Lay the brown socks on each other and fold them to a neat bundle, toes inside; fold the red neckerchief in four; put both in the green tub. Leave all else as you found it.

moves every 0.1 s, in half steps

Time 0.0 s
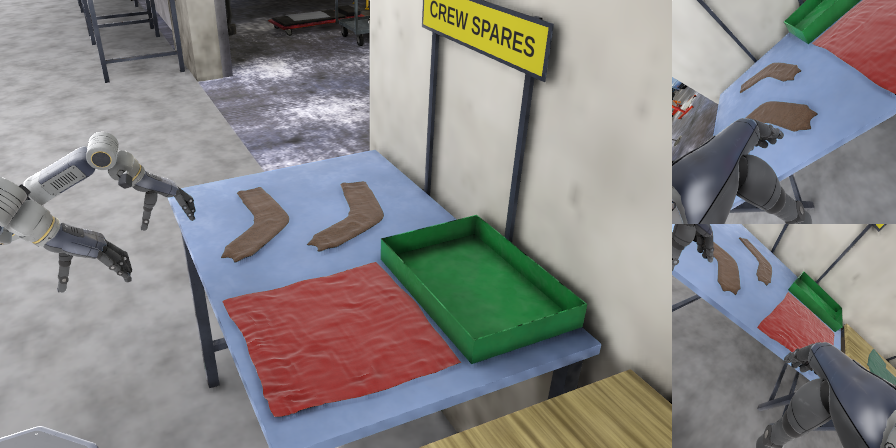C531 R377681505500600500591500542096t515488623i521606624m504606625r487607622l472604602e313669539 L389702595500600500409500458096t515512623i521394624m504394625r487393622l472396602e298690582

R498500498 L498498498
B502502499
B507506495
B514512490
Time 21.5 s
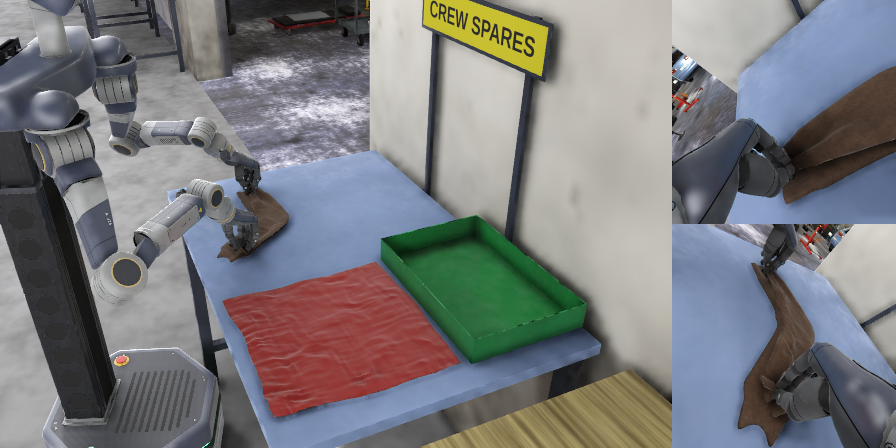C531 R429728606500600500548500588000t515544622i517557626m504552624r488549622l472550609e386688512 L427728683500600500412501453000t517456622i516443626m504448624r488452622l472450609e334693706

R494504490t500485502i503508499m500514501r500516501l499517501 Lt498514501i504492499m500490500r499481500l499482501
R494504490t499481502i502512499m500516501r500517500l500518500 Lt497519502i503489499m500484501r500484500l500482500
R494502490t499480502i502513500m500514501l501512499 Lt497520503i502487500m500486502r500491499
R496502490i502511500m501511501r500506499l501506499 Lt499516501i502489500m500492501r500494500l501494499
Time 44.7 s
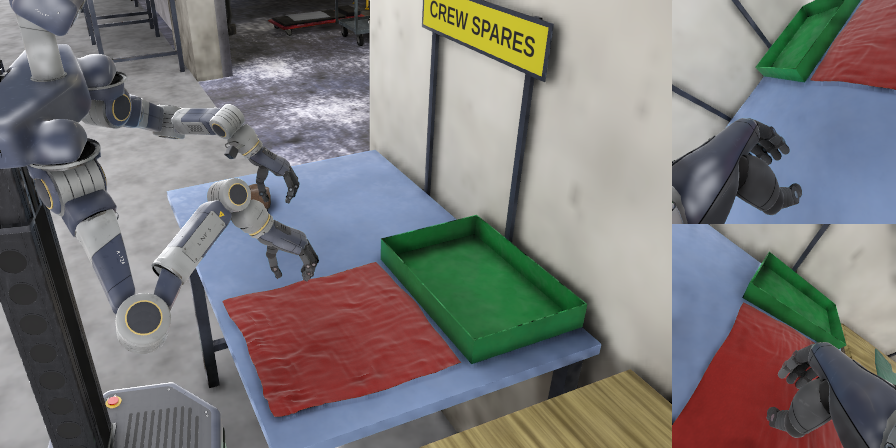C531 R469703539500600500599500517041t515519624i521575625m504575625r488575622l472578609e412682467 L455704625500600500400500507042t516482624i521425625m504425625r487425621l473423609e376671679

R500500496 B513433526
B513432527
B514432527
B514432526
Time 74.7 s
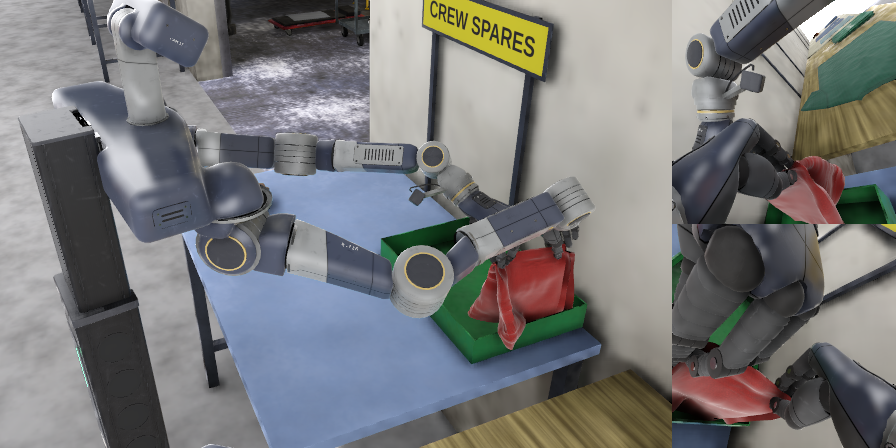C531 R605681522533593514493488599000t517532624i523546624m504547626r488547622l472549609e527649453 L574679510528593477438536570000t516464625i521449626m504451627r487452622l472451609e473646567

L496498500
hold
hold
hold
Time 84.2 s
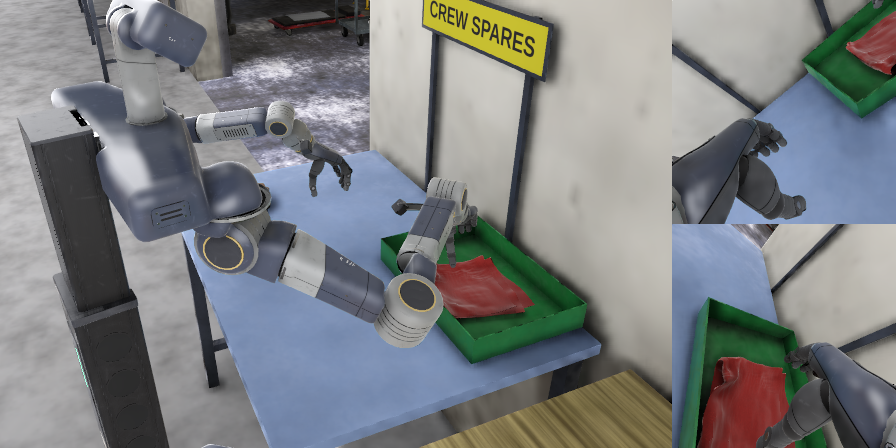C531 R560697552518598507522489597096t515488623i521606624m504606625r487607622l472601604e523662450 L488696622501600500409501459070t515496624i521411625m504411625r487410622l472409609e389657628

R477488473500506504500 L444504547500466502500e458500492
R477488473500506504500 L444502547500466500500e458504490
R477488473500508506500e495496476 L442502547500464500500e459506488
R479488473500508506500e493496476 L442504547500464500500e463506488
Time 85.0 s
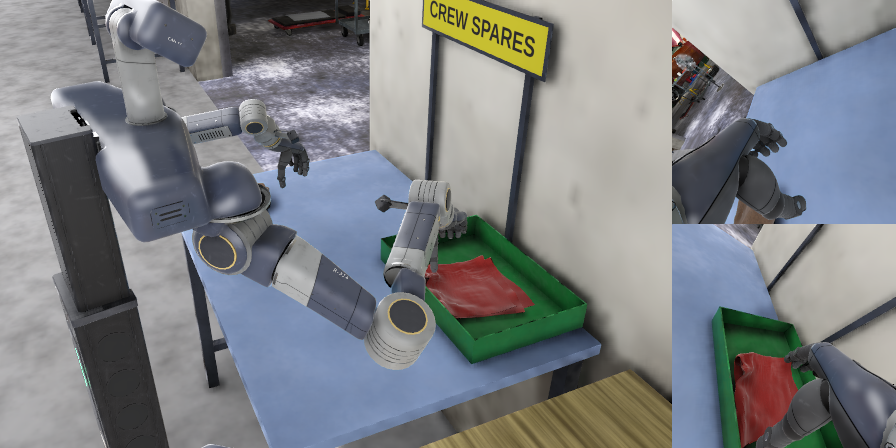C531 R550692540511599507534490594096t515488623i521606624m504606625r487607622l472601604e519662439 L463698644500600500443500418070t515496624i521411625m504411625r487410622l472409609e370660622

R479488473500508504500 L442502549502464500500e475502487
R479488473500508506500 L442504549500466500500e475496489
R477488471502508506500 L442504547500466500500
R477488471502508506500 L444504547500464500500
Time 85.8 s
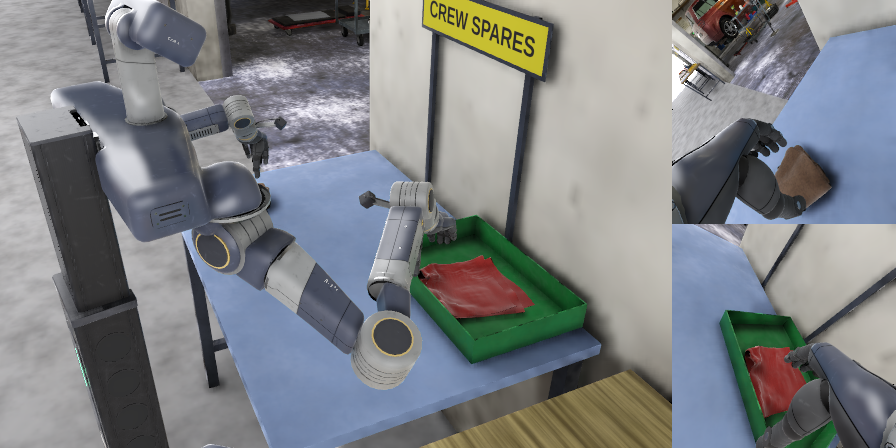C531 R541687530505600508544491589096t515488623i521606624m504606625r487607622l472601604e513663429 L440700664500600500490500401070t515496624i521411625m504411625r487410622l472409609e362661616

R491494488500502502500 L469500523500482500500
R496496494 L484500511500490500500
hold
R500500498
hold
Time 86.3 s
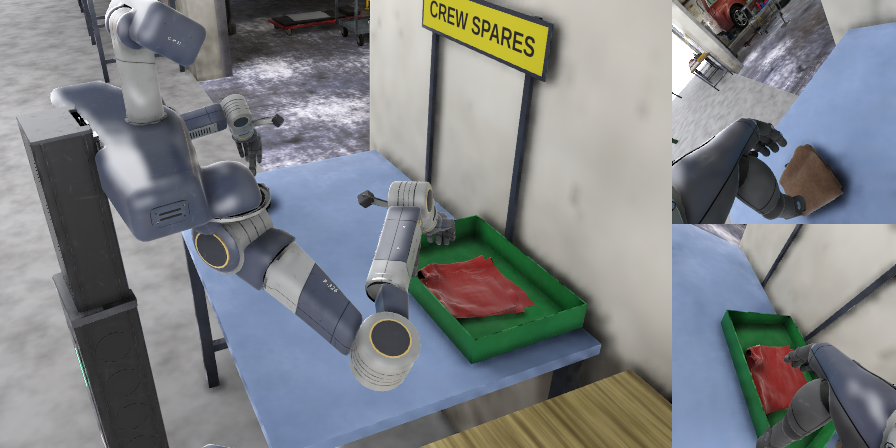C531 R540687528504600508545491589096t515488623i521606624m504606625r487607622l472601604e512662428 L436700667500600500499500400070t515496624i521411625m504411625r487410622l472409609e361661616

hold
hold
R500500498
L500498498
R500500498
hold
hold
L500500498
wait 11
L492512502500492500500
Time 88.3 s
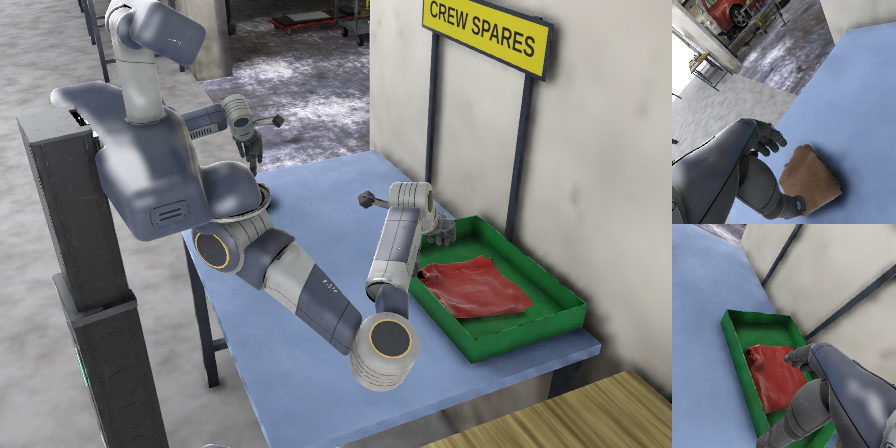C531 R540687528504600508545491589096t515488623i521606624m504606625r487607622l472601604e512663428 L436700667500600500498500400070t515496624i521411625m504411625r487410622l472409609e361661616

L486528507500482500500
L482542511500474500500
L481552513500470500500
L482560511500476500500e512524495
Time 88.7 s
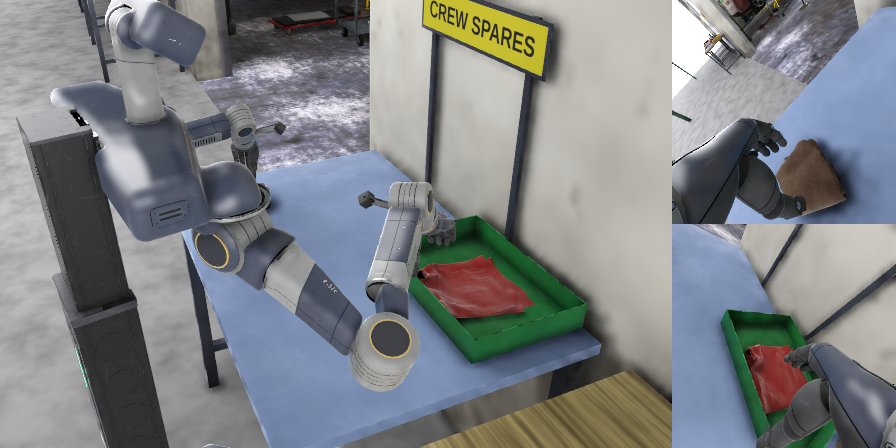C531 R540687528504600508545491589096t515488623i521606624m504606625r487607622l472601604e512663428 L433709669500600500516500401070t515496624i521411625m504411625r487410622l472409609e363666615

L488564507500484500500e510524494
L494560502502490500500e510526492
L498556500e508522490
L498544500500500500500
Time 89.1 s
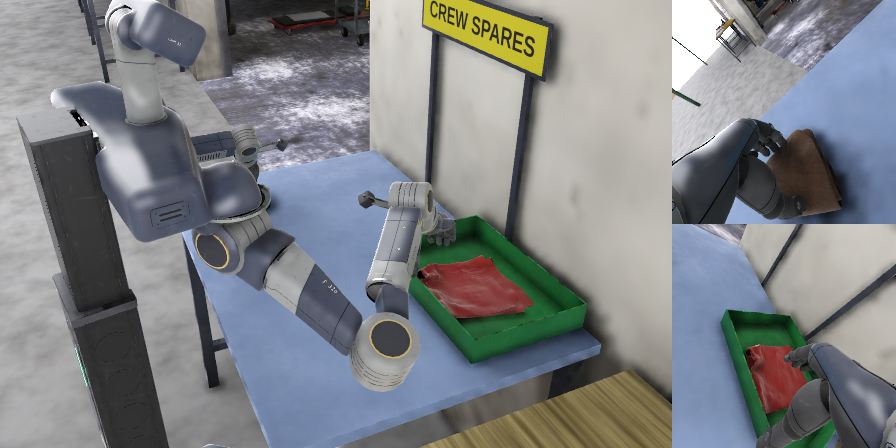C531 R540687528504600508545491589096t515488623i521606624m504606625r487607622l472601604e512663428 L431723671500600501525501403070t515496624i521411625m504411625r487410622l472409609e365671613

L498530498
L498516498
hold
hold
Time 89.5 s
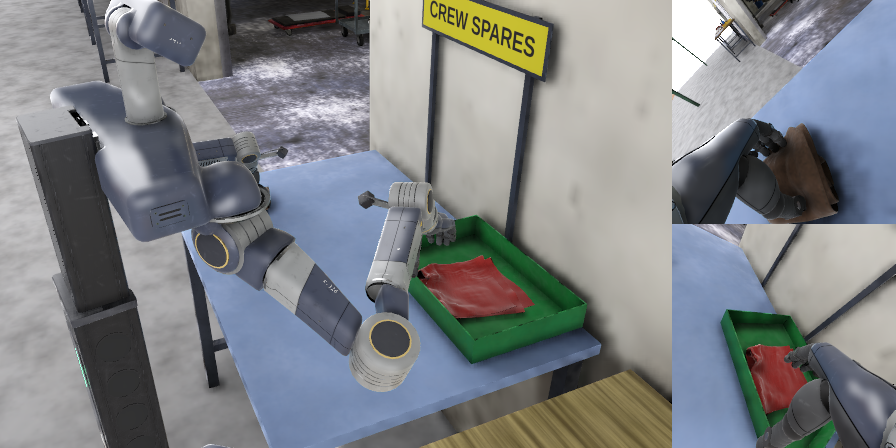C531 R540687528504600508545491589096t515488623i521606624m504606625r487607622l472601604e512663428 L431727671500600501524501403070t515496624i521411625m504411625r487410622l472409609e365673612

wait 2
Li500500501
Lt500496501i500504501m500502500r500502500l500502501
Lt500494500i500506500m500505500r500505500l500505500
Li500503500
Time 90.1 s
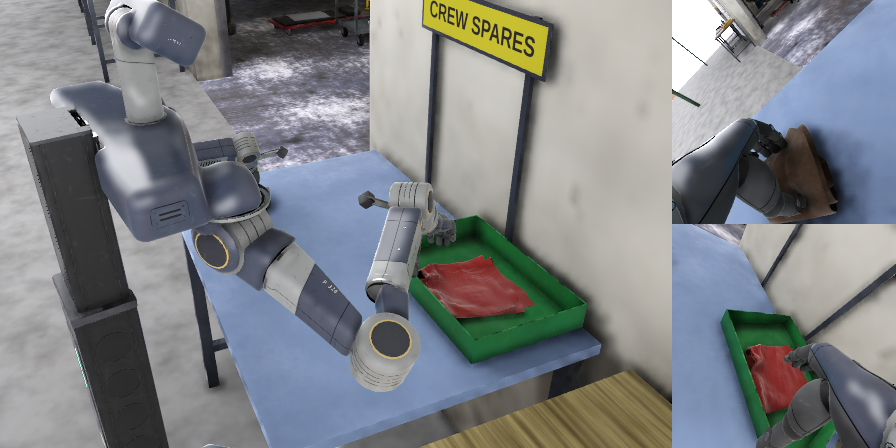C531 R540687528504600508545491589096t515488623i521606624m504606625r487607622l472601604e512663428 L431727671500600501524501403064t515493624i521414626m504413625r487413622l473413609e365673612

Li500503500m500505500r500505500l500504500
Lt500495500i500505500m500505500r500505500l500505500
Lt500495500i500504500m500505500r500505500l500506500
Lt500495500i500505500m500505500r500505500
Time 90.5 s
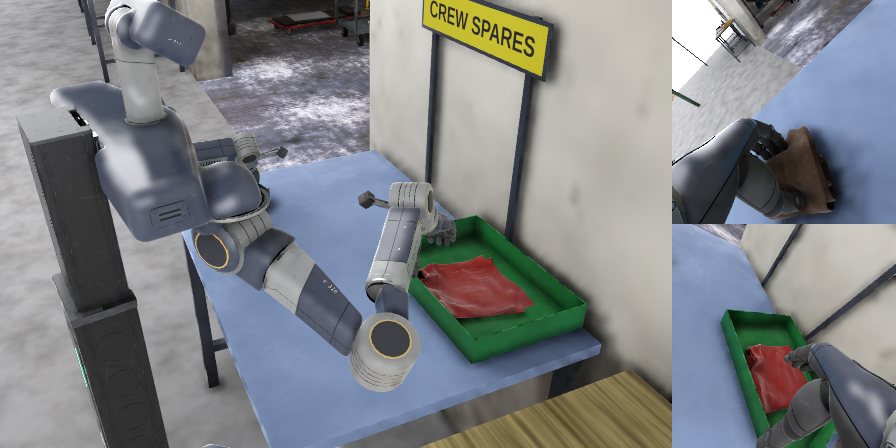C531 R540687528504600508545491589096t515488623i521606624m504606625r487607622l472601604e512663428 L431727671500600501524501403057t515489624i521416625m504418625r487419622l473420609e365673612

Lt500495500i500505500m500505500r500505500l500505500
Lt500495500m500505500r500505500l500505500
Li500505500m500505500r500505500l500505500
Lt500495500i500505500m500505500r500505500l500505500
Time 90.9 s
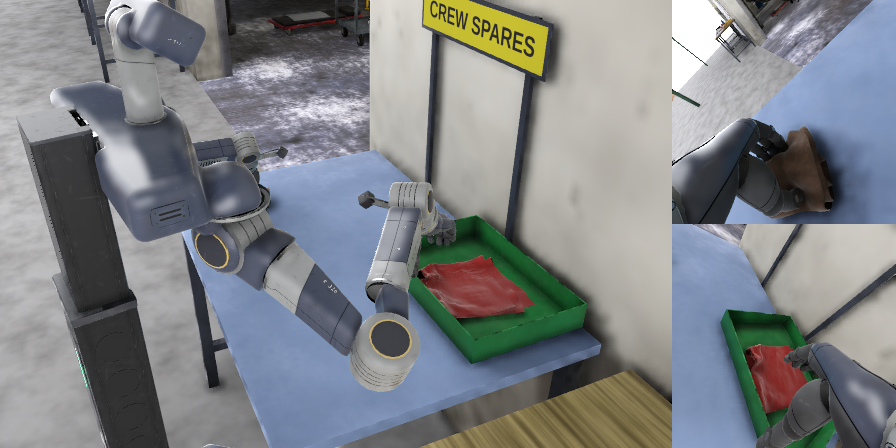C531 R540687528504600508545491589096t515488623i521606624m504606625r487607622l472601604e512663428 L431727671500600501524501403050t515487624i521420625m504423625r488425622l473425609e365673612

Lt500495500i500505500m500505500r500505500l500505500
Li500505500m500505500r500505500l500505500
Lt500495500i500505500m500505500r500505500l500505500
Lt500495500i500505500m500506500r500506500l500505500
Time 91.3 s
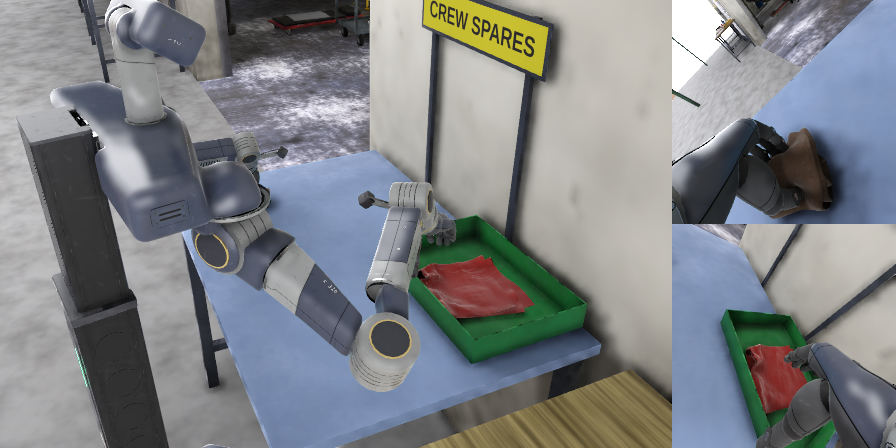C531 R540687528504600508545491589096t515488623i521606624m504606625r487607622l472601604e512663428 L431727671500600501524501403044t515485624i521424626m504427626r488430622l472432609e365673612

Lt500494500i500505500m500506500r500506500l500505500
Li500505500m500506500r500506500l500505500
Lt500494500i500506500m500506500r500506500l500505500
Lt500498500i501506500m500506500r500506499l500505500
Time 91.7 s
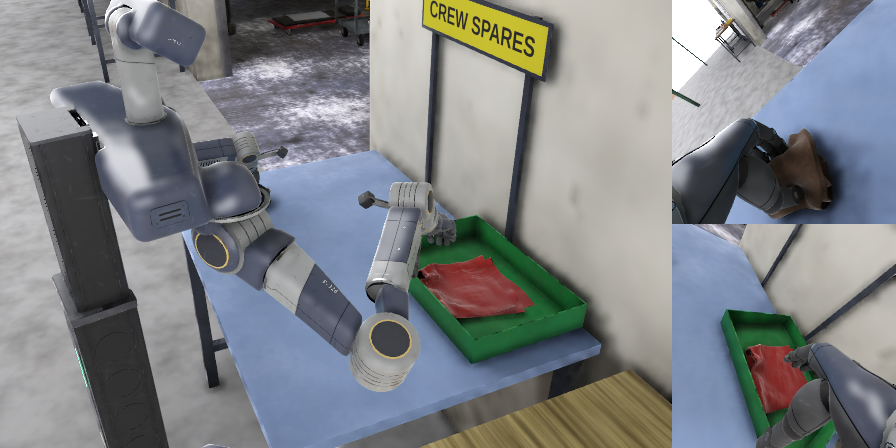C531 R540687528504600508545491589096t515488623i521606624m504606625r487607622l472601604e512663428 L431727671500600501524501403038t515484625i520429626m504433626r487436622l472438609e365673612

Li501506500m500507500r500507499l500505500
Li500507499m500507499r500506499l500505500
Li500507500m500507499r500506500l500505500
Li500506500m500507499r500505500l500505500
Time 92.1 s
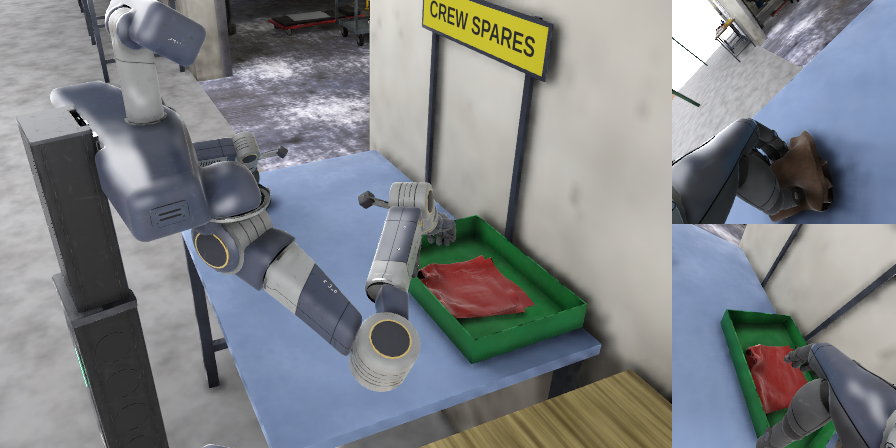C531 R540687528504600508545491589096t515488623i521606624m504606625r487607622l472601604e512663428 L431727671500600501524501403035t515485625i521434626m504438626r487442622l472443609e365673612

Li500506500m500507499r500506500l500505500
Li500508499m500507499r500506499l501505500
Li500508499m500507499r500507499l501505500
Li500507499m500507499r501507499
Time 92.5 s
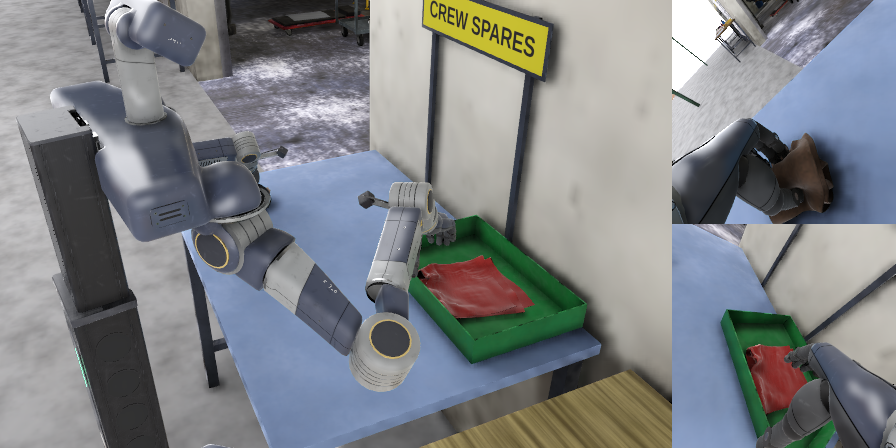C531 R540687528504600508545491589096t515488623i521606624m504606625r487607622l472601604e512663428 L431727671500600501524501403030t515487625i521440626m503444626r487448622l473450609e365673612

Li500507499m501507499
Li500507499m501507499
Lm500507499
Lt500487499i500503499m500503498r500501500l500499500
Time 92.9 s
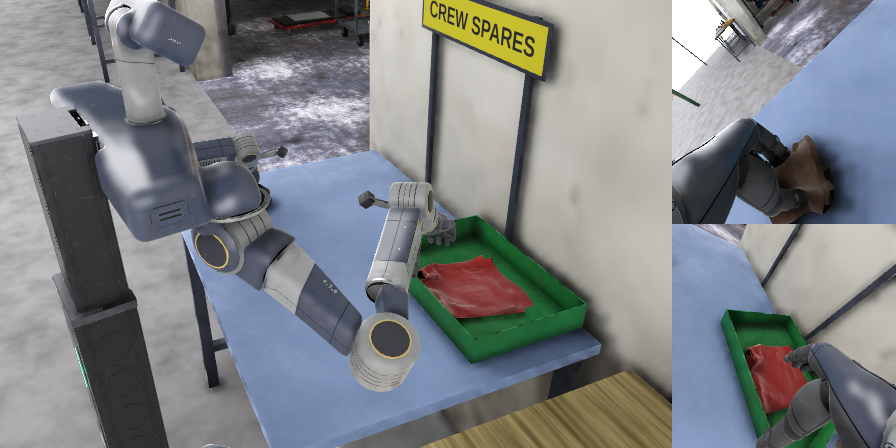C531 R540687528504600508545491589096t515488623i521606624m504606625r487607622l472601604e512663428 L431727671500600501524501403027t515489625i521444626m504448627r488451622l473451609e365673612

Lt501474496i499508497m500506497r500501500
Lt502463492i499514494m501508495r500502500l499500500
Lt502460489i499517493m501511495r500502499l500501500
L500502498t502464489i499517493
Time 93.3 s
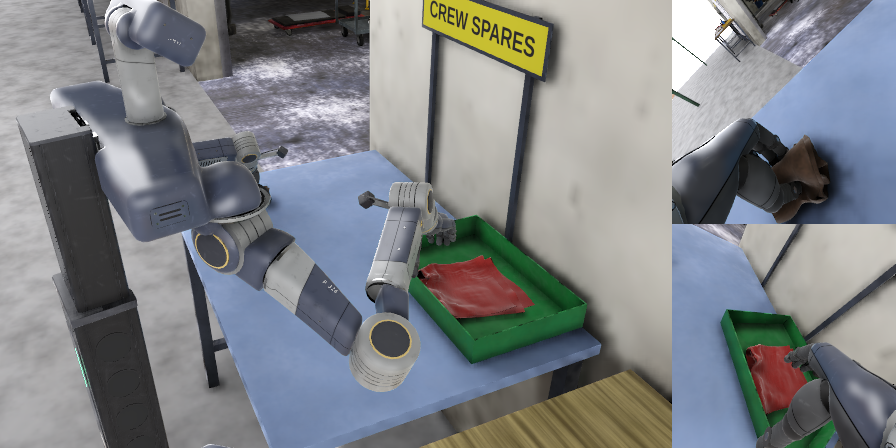C531 R540687528504600508545491589096t515488623i521606624m504606625r487607622l472601604e512663428 L431727671500600500524501403017t516479625i522445625m503447626r487451623l472451609e365673612

L500484498t502465489i498518493m501513495
L500460498t502464488i497519493m502514494
L500436498e495474514
L498420498t502464488i498522492m503514493e495464520
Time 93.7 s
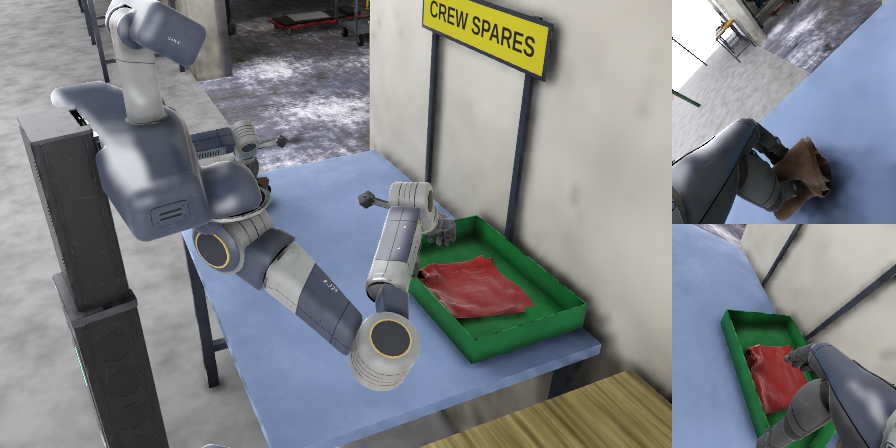C531 R540687529504600508545491589096t515488623i521606624m504606625r487607622l472601604e512663428 L431717671500600500524500403016t517478625i523446626m506448628r487451623l473451609e365670614

L498424496e499468518
L500440496e501476512
L500466498t502462487i497521491e502486508
Lt502461487
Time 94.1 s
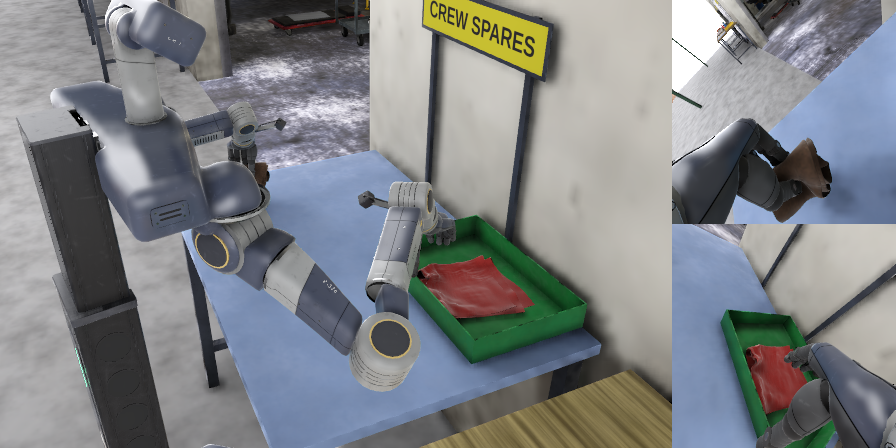C531 R540687528504600508545491589096t515488623i521606624m504606625r487607622l472601604e512663428 L431706670500600500524501403015t517478625i522448626m505448628r487451622l473451609e364665616

hold
hold
Li498521491
L498498498
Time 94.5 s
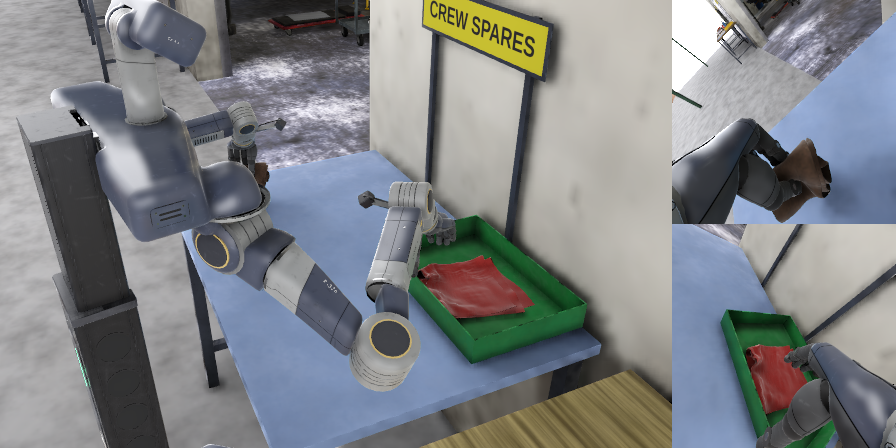C531 R540687528504600508545491589096t515488623i521606624m504606625r487607622l472601604e512663428 L431706671500600500524500403015t517478625i522448626m505448628r487451622l473451609e364665616

hold
hold
hold
hold
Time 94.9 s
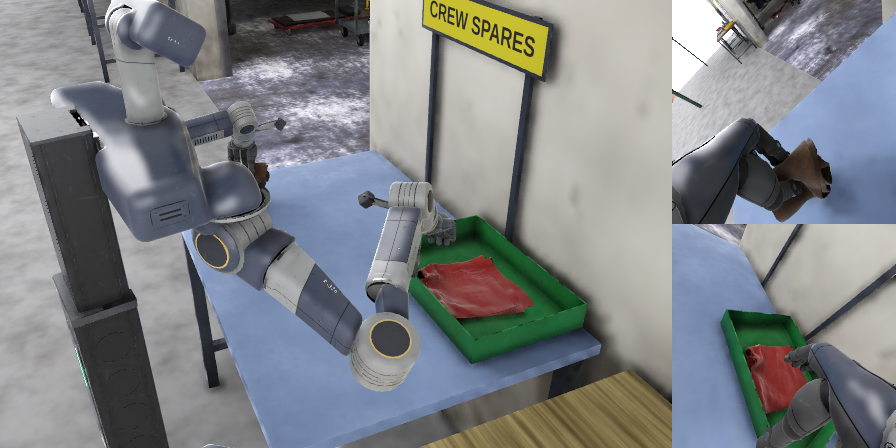C531 R540687528504600508545491589096t515488623i521606624m504606625r487607622l472601604e512663428 L431706671500600500524500403015t517478625i522448626m505448628r487451622l473451609e364665616

hold
hold
hold
hold
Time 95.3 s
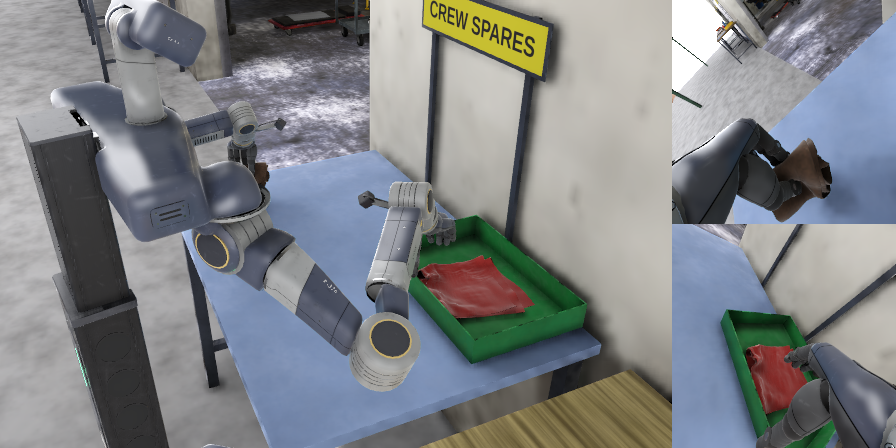C531 R540687528504600508545491589096t515488623i521606624m504606625r487607622l472601604e512663428 L431706671500600500524500403015t517478625i522448626m505448628r487451622l473451609e364665616

hold
hold
hold
L519492485500506500500
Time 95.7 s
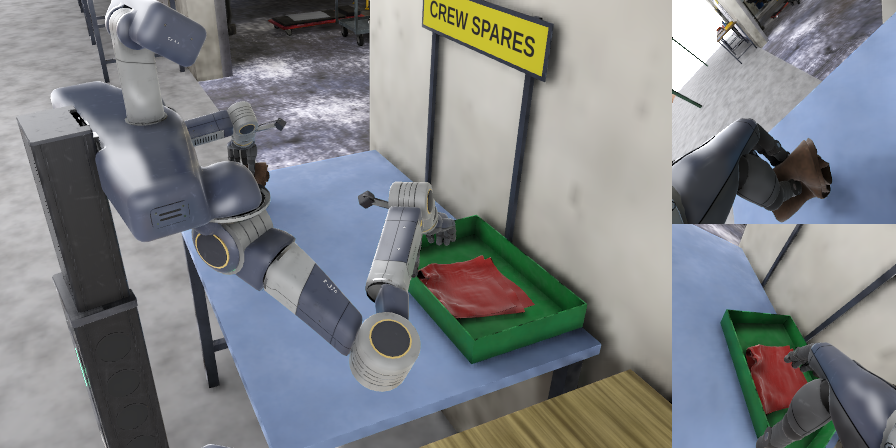C531 R540687528504600508545491589096t515488623i521606624m504606625r487607622l472601604e512663428 L431706671500600500524500403015t517478625i522448626m505448628r487451622l473451609e364665616

L543486472500514500500
L566482457500520500500e531492521
L582478446500526500500e541488526
L587474442500528500500e547490526
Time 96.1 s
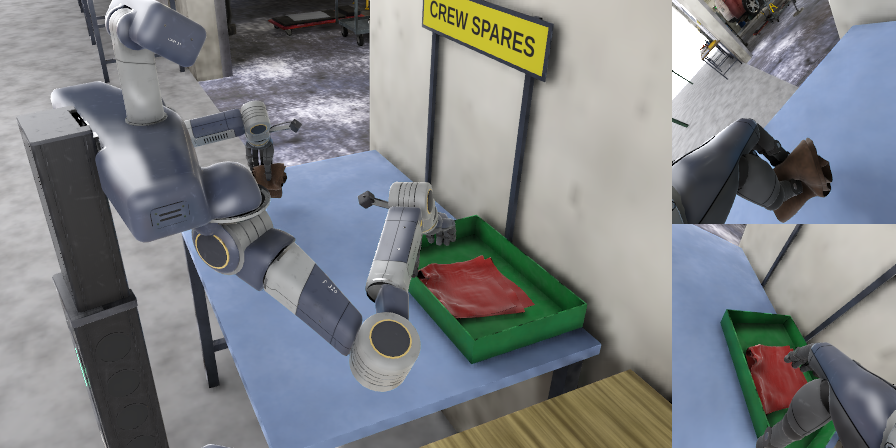C531 R540687528504600508545491589096t515488623i521606624m504606625r487607622l472601604e512663428 L447702661500600500507500400015t518478625i522448626m505448628r487451622l473451609e371663620

L589474442500528500500e557490525
L589476440500528500500e561488525
L587478442500528498500e565488521
L589482442500530498500e569490517
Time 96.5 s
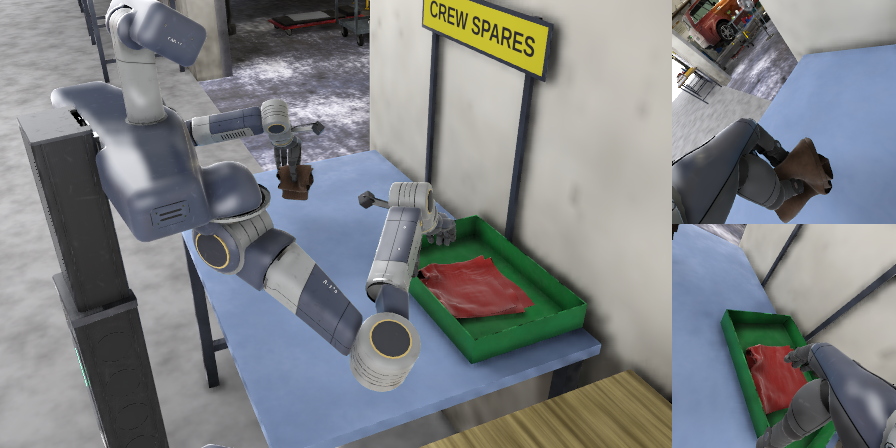C531 R540687528504600508545491589096t515488623i521606624m504606625r487607622l472601604e512663428 L465698649500600500488500401015t519478625i522448626m505449627r487451622l473451609e384661626

L591486440500530500500e573490515
L591492440500530500500e577490511
L589496440500528500500e574494505
L589498440500528498500e576490501
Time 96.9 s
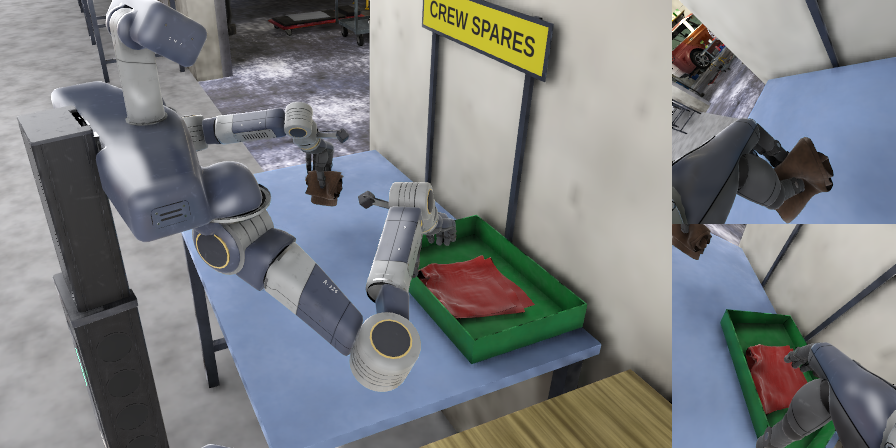C531 R540687528504600508545491589096t515488623i521606624m504606625r487607622l472601604e512663428 L488696635499600500464500407014t521478625i522448626m505449627r487452622l473451609e401658628

L589498442500530498500
L589498442500530500500
L591498442500530500500
L589500440500530498500e575488483
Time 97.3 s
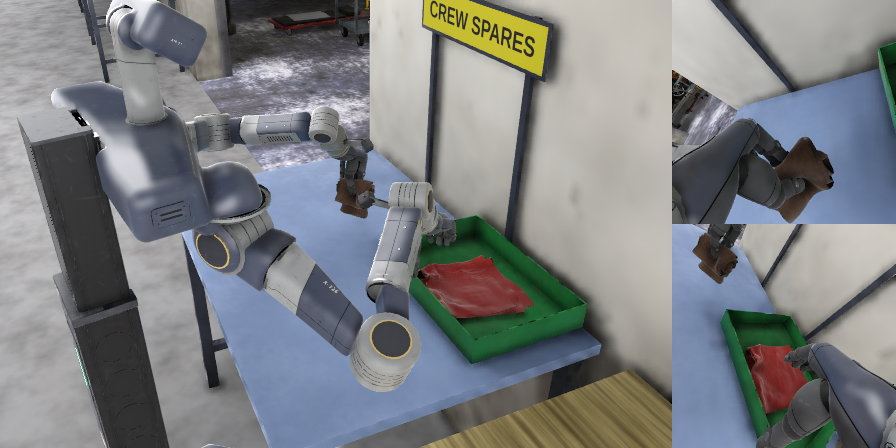C531 R540687528504600508545491589096t515488623i521606624m504606625r487607622l472601604e512663428 L509696622499600500444500417014t522477625i522448626m505450627r487452622l473451609e418657626

L589498440500528498500e573486479
L589498442500528498500e575488473
L589498442500530498500e575490467
L589498442500530498500e570490463
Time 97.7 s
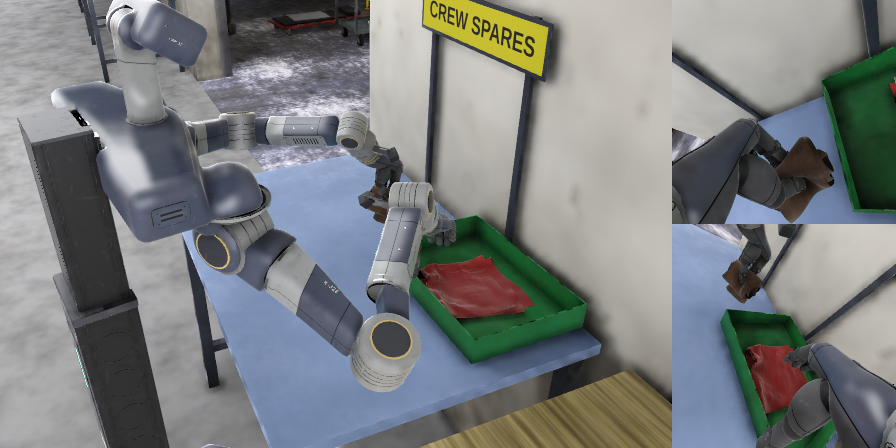C531 R540687528504600508545491589096t515488623i521606624m504606625r487607622l472601604e512663428 L527696610499600500429500430013t523477625i522448626m505450627r487452622l473451609e435654620

L589498442500530498500e570490457
L589498442500530500500e570486451
L587500442500528500500e570488443
L584510444500526498500e563494439
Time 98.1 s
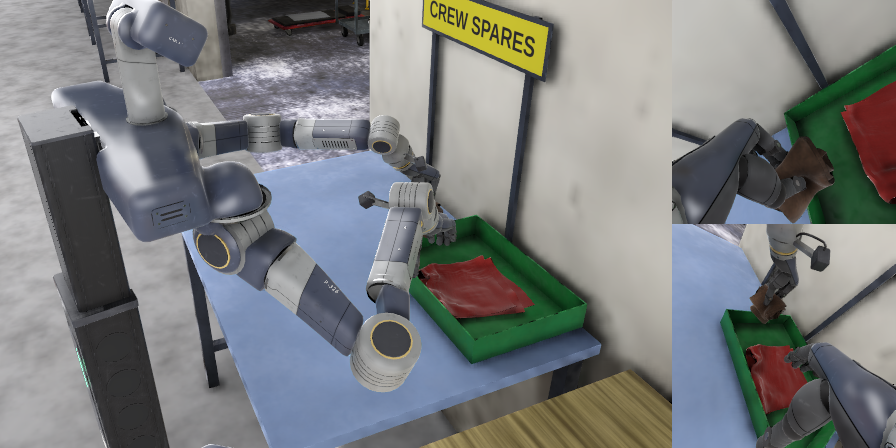C531 R540687528504600508545491589096t515488623i521606624m504606625r487607622l472601604e512663428 L550697596499600500414499450013t524477625i522448626m505451627r487452622l473451609e450651609

L576526451500526498500e553502438
L551552468500518498500e538516448
L525572485500510498500e518528463
L510574496500506498500
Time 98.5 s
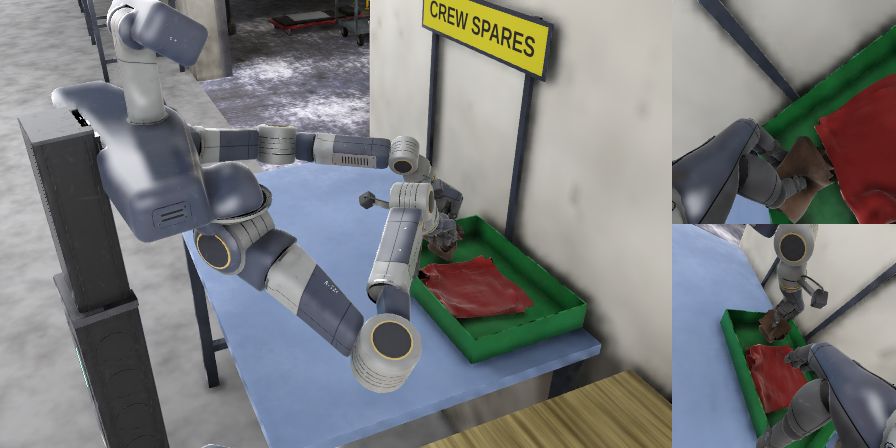C531 R540687528504600508545491589096t515488623i521606624m504606625r487607622l472601604e512663428 L561709589499600500408499460012t524477625i522448626m505451626r487453622l473451609e459653598

L502564500
L498554500
L498546500
L498540500
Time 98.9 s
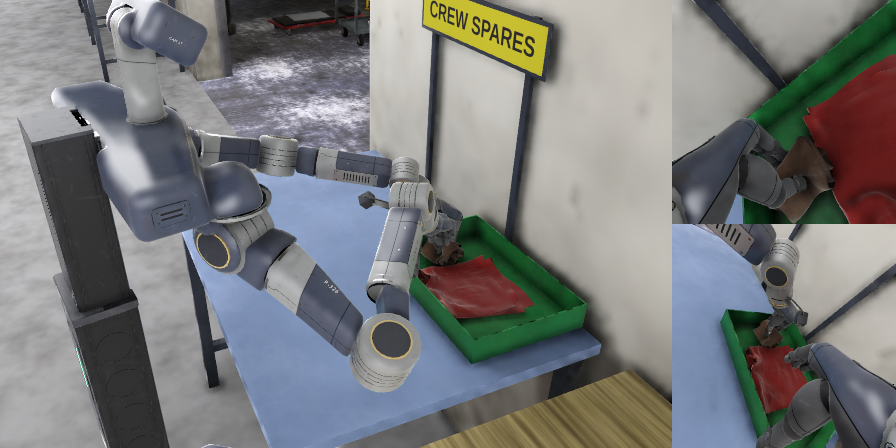C531 R540687528504600508545491589096t515488623i521606624m504606625r487607622l472601604e512663428 L561720589500600500408500461012t524477625i522448626m505451626r487453622l473451609e460659594

L496536502
L496520500
L494508500
L494506500500502500500
